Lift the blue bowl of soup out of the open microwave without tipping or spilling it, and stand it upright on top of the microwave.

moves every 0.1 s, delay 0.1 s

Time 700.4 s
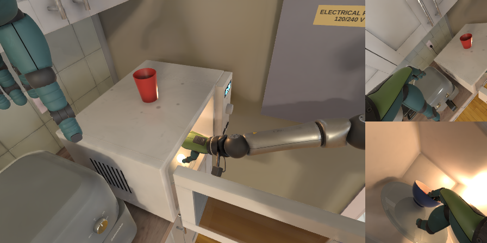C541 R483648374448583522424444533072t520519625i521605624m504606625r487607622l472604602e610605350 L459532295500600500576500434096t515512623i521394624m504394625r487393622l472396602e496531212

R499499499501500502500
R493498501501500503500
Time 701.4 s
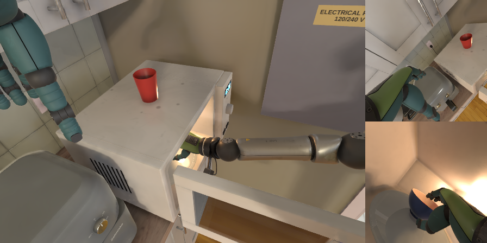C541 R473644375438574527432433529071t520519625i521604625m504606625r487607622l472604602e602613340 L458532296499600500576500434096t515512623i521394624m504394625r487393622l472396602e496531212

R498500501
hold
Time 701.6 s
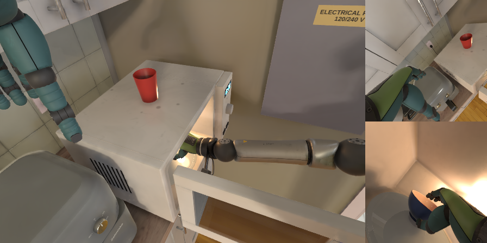C541 R471644376436572527434431528071t520519625i521604625m504606625r487607622l472604602e600615337 L458532295500600500576500434096t515512623i521394624m504394625r487393622l472396602e496531212

hold
Ri501504499m500492500r500496500
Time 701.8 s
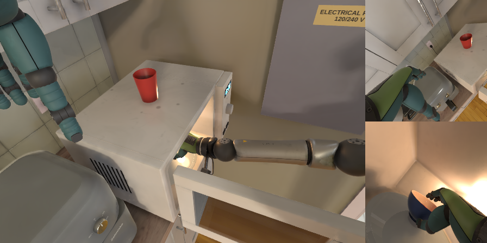C541 R471644376436572527434431528071t520519625i521604625m504606625r487607622l472604602e600615337 L459532296500600500576500434096t515512623i521394624m504394625r487393622l472396602e496531212

Ri501498501m500486501r500487503
Ri501488503m500486501r499486503
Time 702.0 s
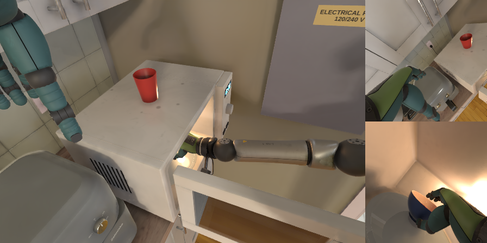C541 R471644376436572527434431528070t520519625i521605625m504605625r488606622l472604602e600615337 L458532295500600500576500434096t515512623i521394624m504394625r487393622l472396602e496531212

Ri500486504m500486500r499486502
Ri500488502m500487499r500489501
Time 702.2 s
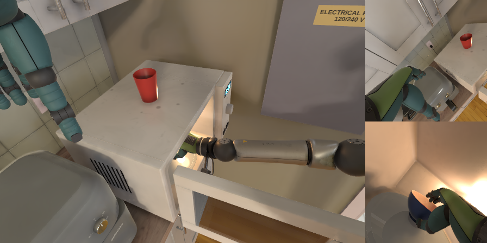C541 R471644376436572527434431528063t520519625i522601626m504594626r487596624l472604602e600615337 L458532296500600500576500434096t515512623i521394624m504394625r487393622l472396602e496531212

Ri500493501m500488499r500492500
Rm500492500r500494499
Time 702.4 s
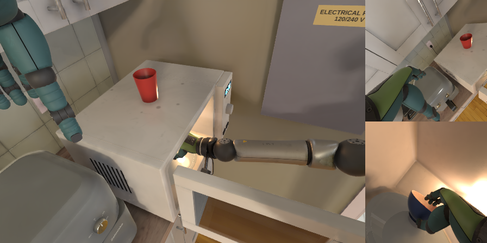C541 R471644376436572527434431528055t520519625i522592628m504586626r487589624l472604602e600615337 L458532295500600500576500434096t515512623i521394624m504394625r487393622l472396602e496531212

Ri500495500r500496499
Rr500496499
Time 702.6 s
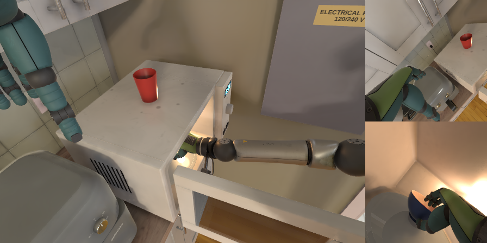C541 R471644376436572527434431528050t520519625i522589628m504580625r487585624l472604602e600615337 L458532295500600500576500434096t515512623i521394624m504394625r487393622l472396602e496531212

Ri500496500r500496498
Ri500495500
Rr500498499
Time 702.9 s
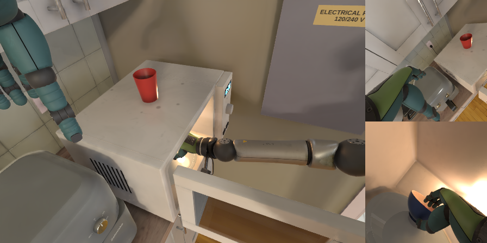C541 R471644376436572527434431528047t520519625i522584628m504578626r487581623l472604602e600615337 L458532295500600500576500434096t515512623i521394624m504394625r487393622l472396602e496531212

Rt495500500i499513498m500497500r500496500l500498501
Rt495502500i499513498m500494500r500495500l500497502
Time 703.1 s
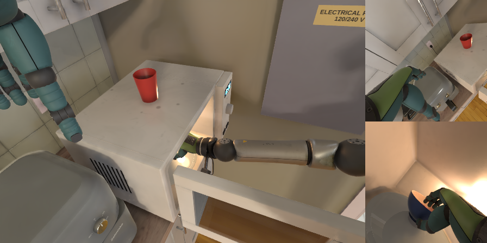C541 R471644376436572527434431528045t520519625i522581628m504578626r487579622l472604602e600615337 L458532295500600500576500434096t515512623i521394624m504394625r487393622l472396602e496531212

Rr500495500
Rt499503500i500502499m500494500r500494500
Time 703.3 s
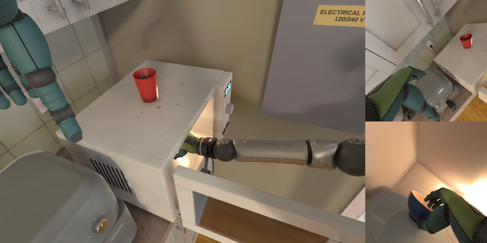C541 R471644376436572527434431528049t516519625i521592627m504575626r487576622l472603603e600615337 L458532295500600500576500434096t515512623i521394624m504394625r487393622l472396602e496531212

Rt500503500i500499499m500494500r500494500l500497502
Rt500503500m500494500r500494500l500496502
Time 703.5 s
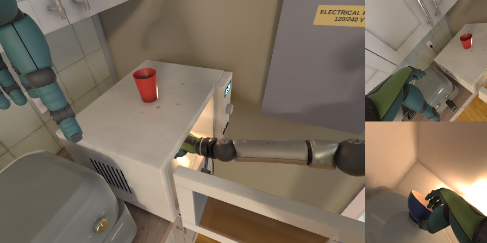C541 R471644376436572527434431528046t515521625i521594626m504572626r487573622l472601604e600615337 L458532295500600500576500434096t515512623i521394624m504394625r487393622l472396602e496531212

Rt500503500i500497500m500494500r500494500
Rt500498500i500496500m500494500r500494500l501498501
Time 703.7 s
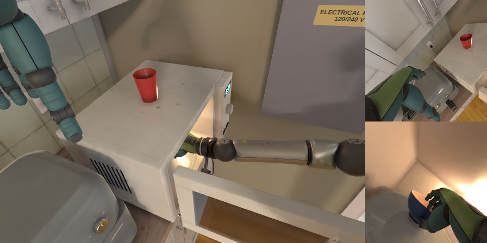C541 R471644376436572527434431528042t515523625i521592626m504568626r487569622l472599605e600615337 L458532295500600500576500434096t515512623i521394624m504394625r487393622l472396602e496531212

Ri500496500m500494500r500494500l501498501
Ri500497500m500494500r500494500l501498501
